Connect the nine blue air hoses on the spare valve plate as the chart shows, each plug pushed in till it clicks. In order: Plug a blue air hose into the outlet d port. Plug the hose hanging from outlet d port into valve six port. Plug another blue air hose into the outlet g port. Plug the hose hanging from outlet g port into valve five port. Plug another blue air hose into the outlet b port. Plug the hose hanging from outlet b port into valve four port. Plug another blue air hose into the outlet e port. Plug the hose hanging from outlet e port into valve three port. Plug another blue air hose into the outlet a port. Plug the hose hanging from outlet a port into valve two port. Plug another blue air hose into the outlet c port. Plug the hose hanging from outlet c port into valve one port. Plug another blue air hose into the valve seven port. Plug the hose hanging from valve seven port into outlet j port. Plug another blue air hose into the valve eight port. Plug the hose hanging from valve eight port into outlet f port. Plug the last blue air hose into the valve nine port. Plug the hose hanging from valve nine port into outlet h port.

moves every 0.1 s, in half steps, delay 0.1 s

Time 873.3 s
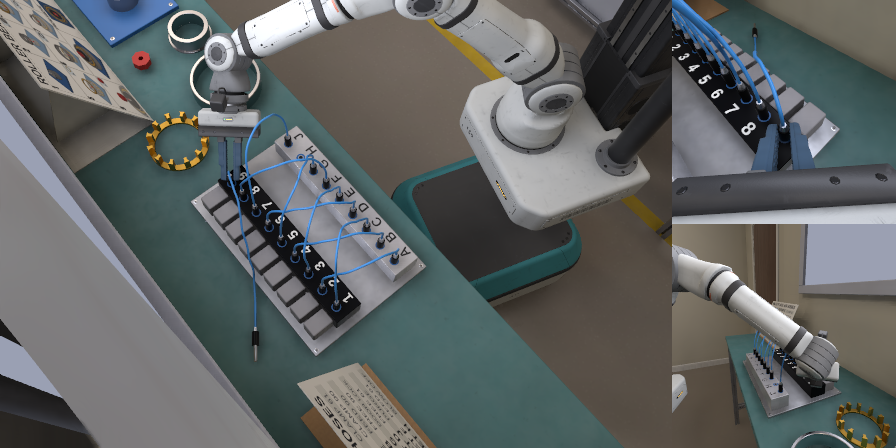C567 R457778390499564423400500501013e539696439

R500498500
R500496500
hold
hold
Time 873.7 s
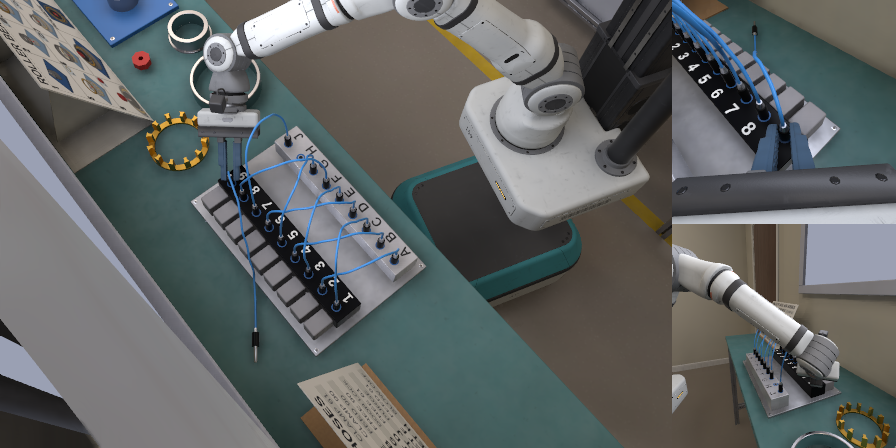C567 R457778390499565424400500501013e539695438

R500496500500500500514
R500496500500500500512
hold
R500500502
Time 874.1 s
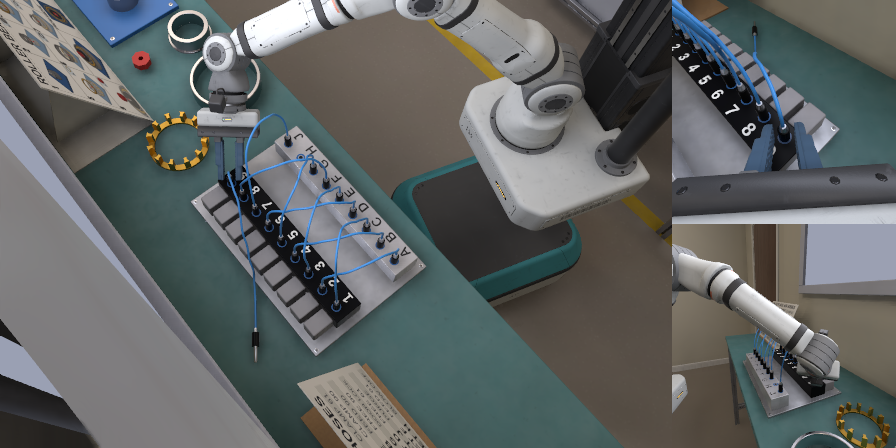C567 R457777390499565424400500501026e539695438

hold
hold
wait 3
R501486514
R497470530500502498500
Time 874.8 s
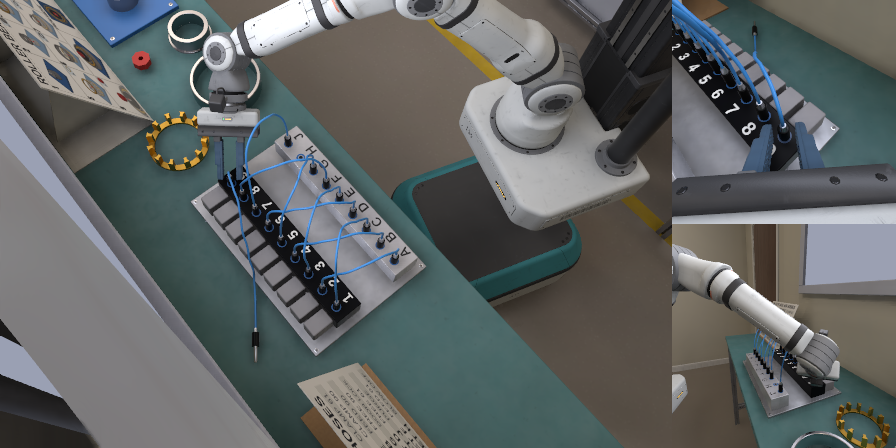C567 R457778390499565424400500501025e539695438

R480444536500514485500
R461430524504526468500
R445424493506542449500
R443430463507554438500
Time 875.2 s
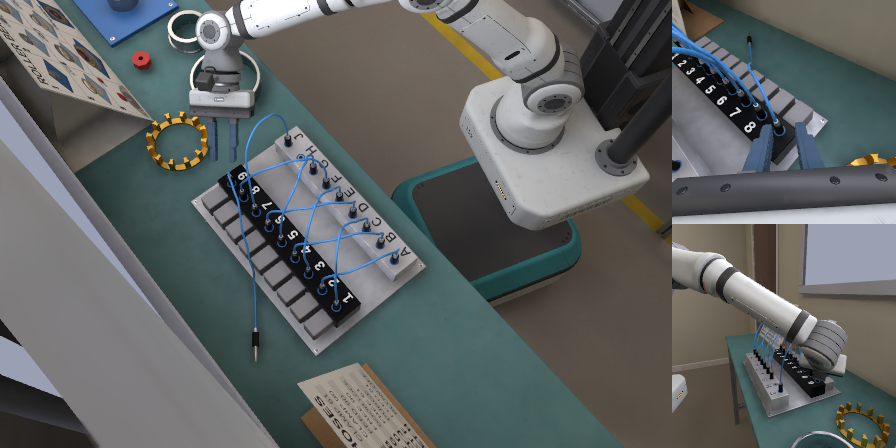C567 R453768396499566425401511511025e540695441

R464448429508562432500
R488468410508564432500
R507486403508566434500
R514494406508566434500
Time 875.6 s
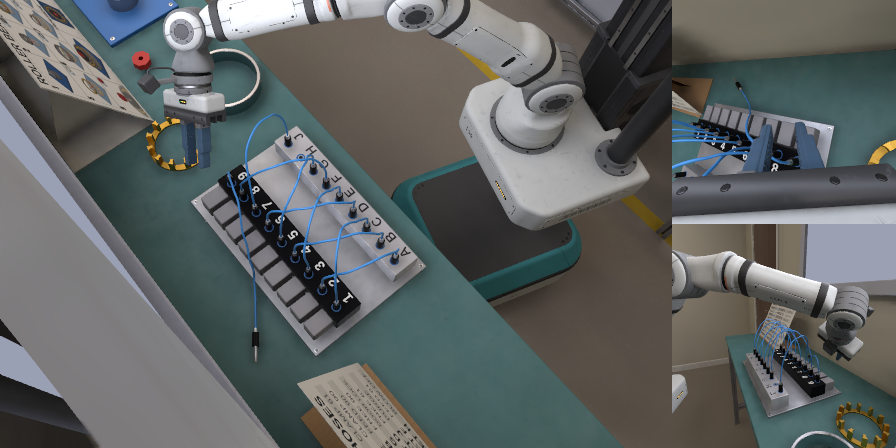C567 R445757384501570429428550548025e536699434

R516498409506568435500
R517500411507568436500
R519502413509568436500
R522506414509570438500
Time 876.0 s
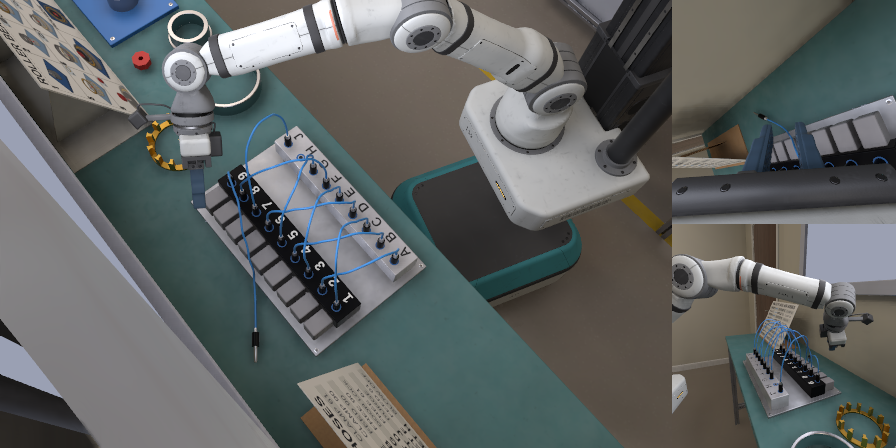C567 R448756362501575433494567574025e537700422

R526512415509570438500
R535520417510572440500
R540530422510572440500
R549538424510574442500
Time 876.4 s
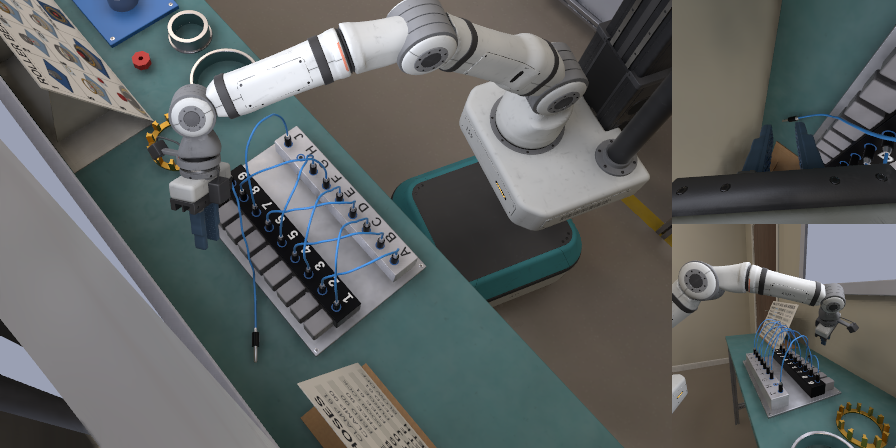C567 R453759347503578438550553568025e539701415

R557552430511574444500
R561560431509572446500
R557566438509566452500
R546566445507554461500
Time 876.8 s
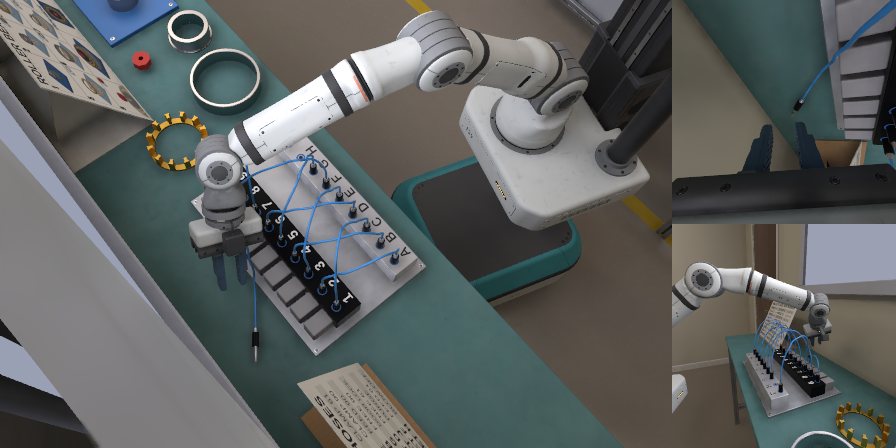C567 R464769332503581442592520533025e543700407

R529560460504534476500
R512548472501514489500
R501526487
R501508496500500500500
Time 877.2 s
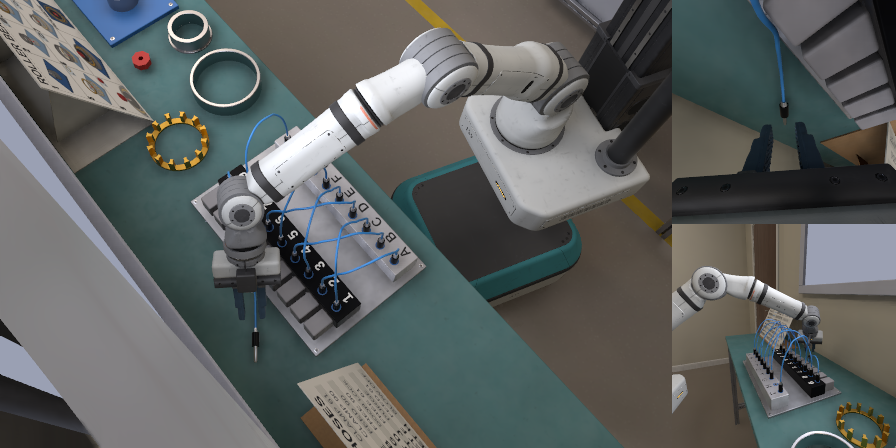C567 R471781323504583444600500507025e544702401

hold
hold
R500516492500502500500
R502532483500504500500
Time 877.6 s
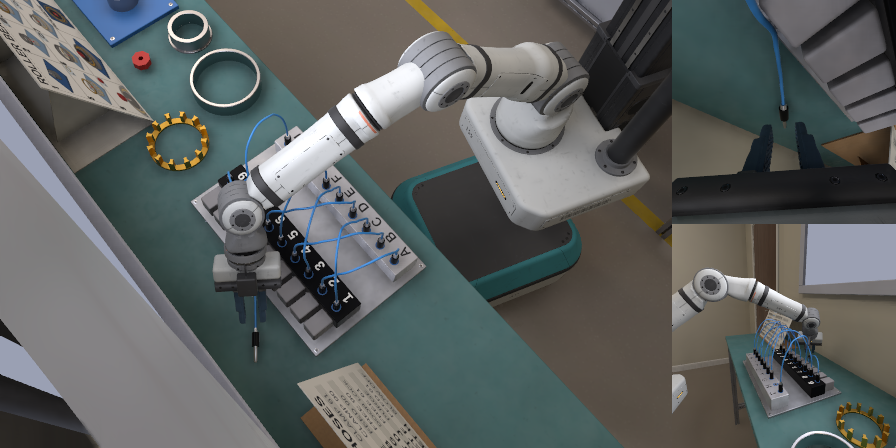C567 R471782323504583444600500507025e544703400

R504546474500506498500
R504546474
R503538479500502500500
R502526483
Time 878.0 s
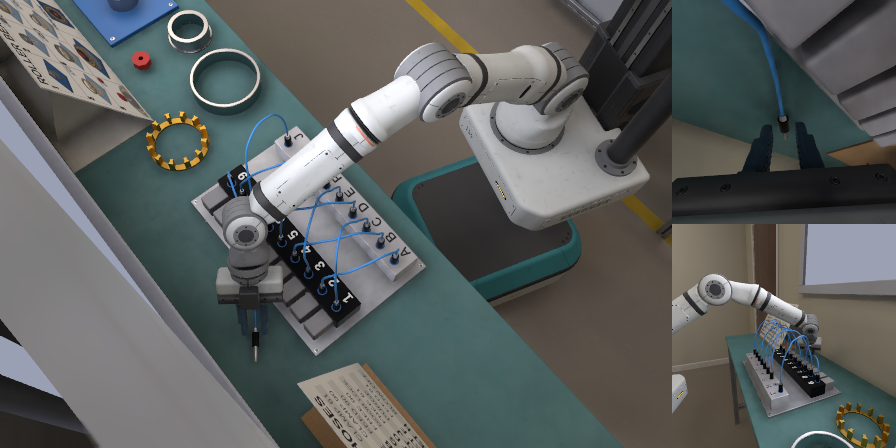C567 R471790318503583444600499504025e543707397

hold
hold
R500504498
R500504498500500500475
hold
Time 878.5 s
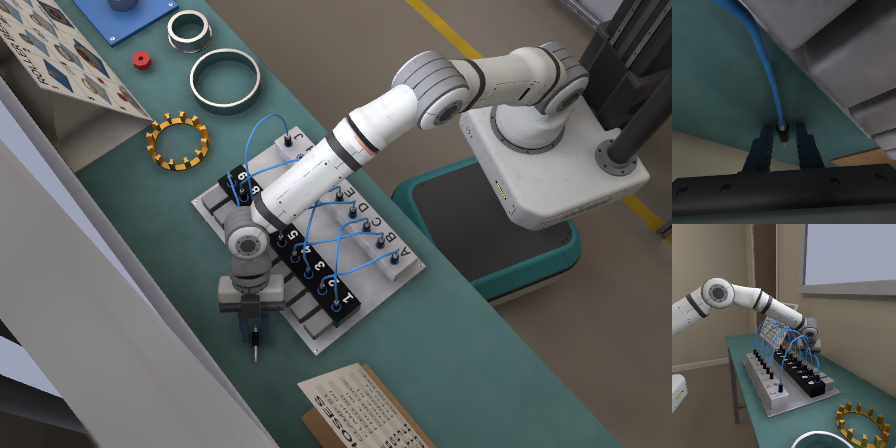C567 R471793316502583444600500504025e542709396

hold
hold
hold
hold
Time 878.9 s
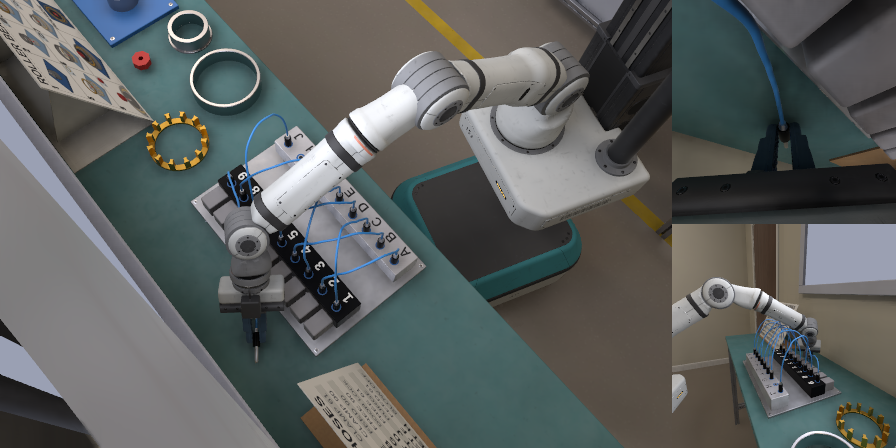C567 R472793316503583444600499504013e542709396

R500504500
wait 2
R500486506
R500464516501498504500
R503432530504488516500
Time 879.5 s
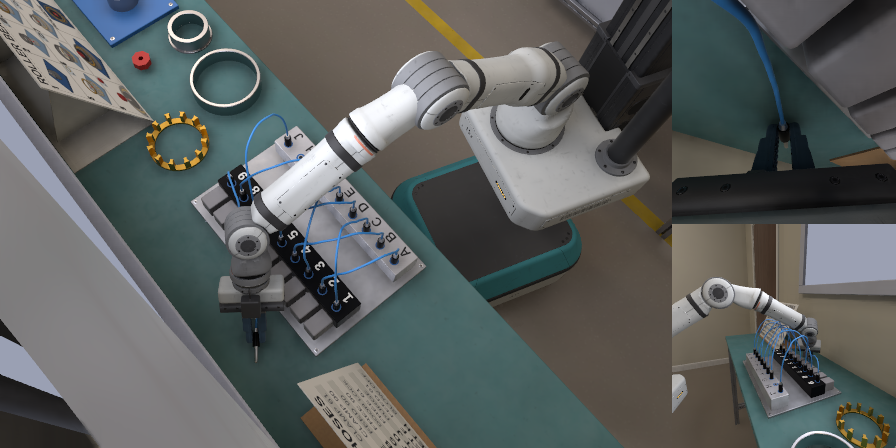C567 R472793316503583444600499504012e542708396

R508410539507476529500
R510392547511462543500
R511382553513452552500
R512376557516444558500
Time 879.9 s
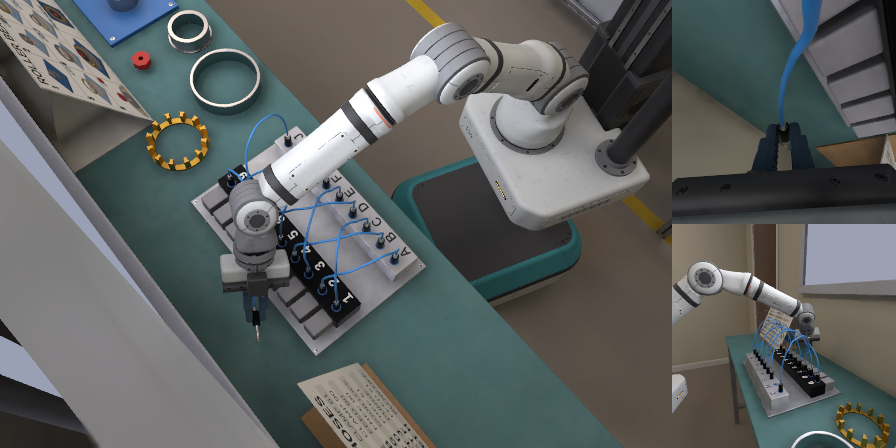C567 R473776324495585447596518520012e550696402

R512376557521440559500
R512380555523438560500
R512384555523436560500
R511386553525436560500
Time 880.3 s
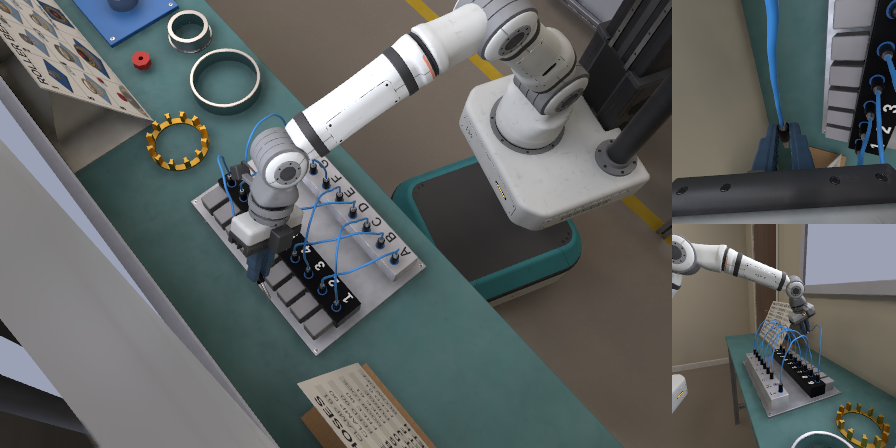C567 R475751335480586453565547559012e564681411

R509388553525438560500
R512390557526440562500
R514392565524440564500
R518406582527444565500
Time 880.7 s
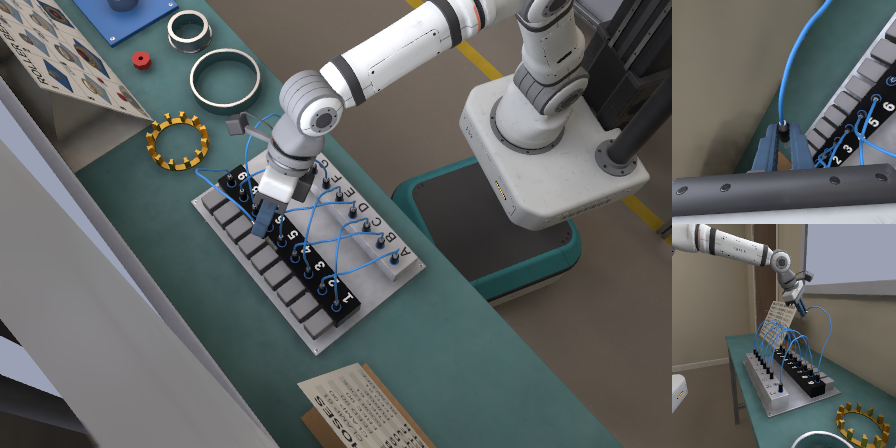C567 R477728346463582455509551586012e578671421

R520426598527448567500
R524454612527456565500
R525476615524464562500
R526496619521472552500
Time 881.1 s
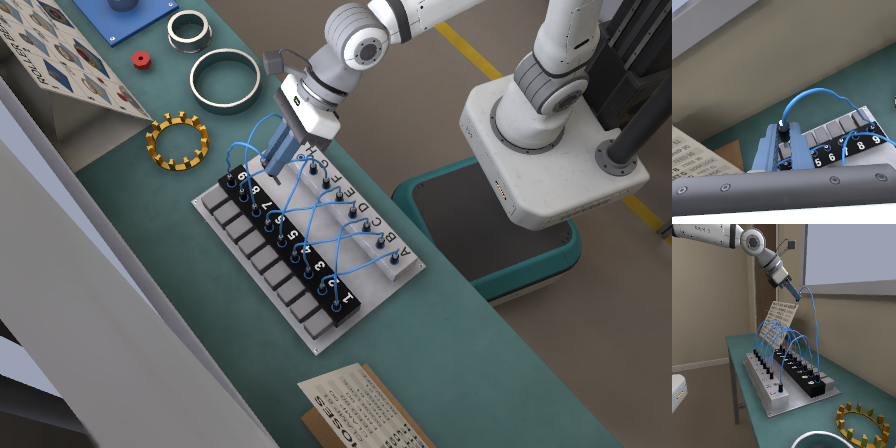C567 R481712365445568452457527586012e597664434

R526510621518480541500
R524540614512488524500
R520574598507496511500
R514606571
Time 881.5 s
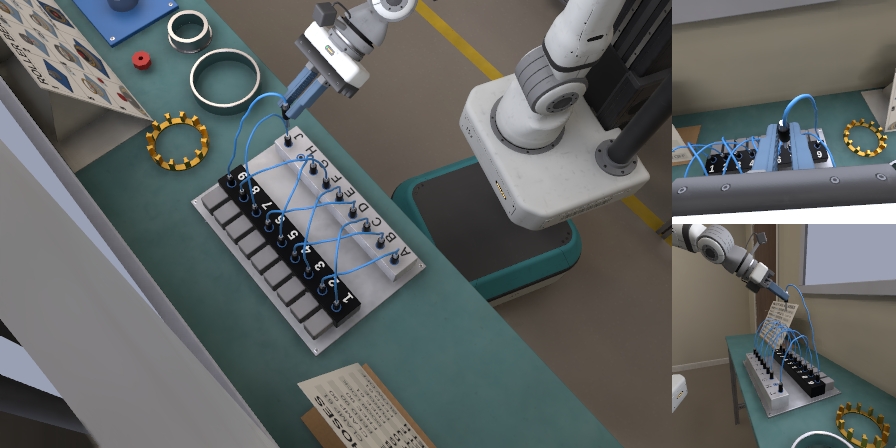C567 R487717392434556450440501580012e615663442

R509626545
R505636530
R502636524
R501630520
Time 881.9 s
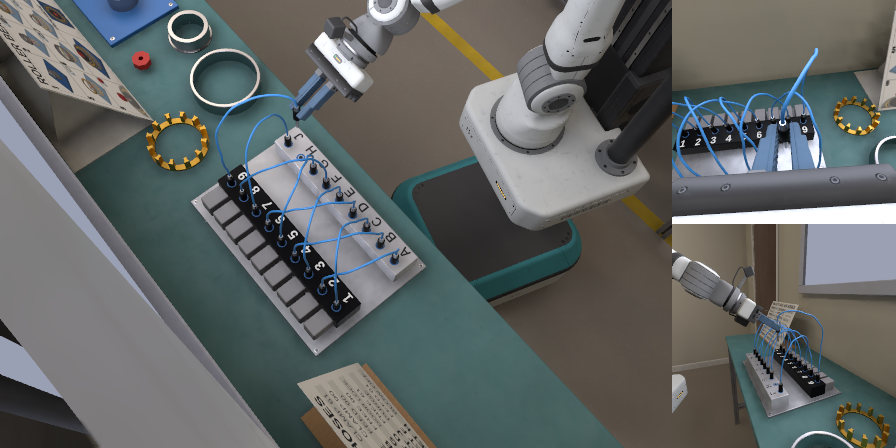C567 R489739401433556450440500580012e610663441

R502620518
R501594512
R501566506
R500534502
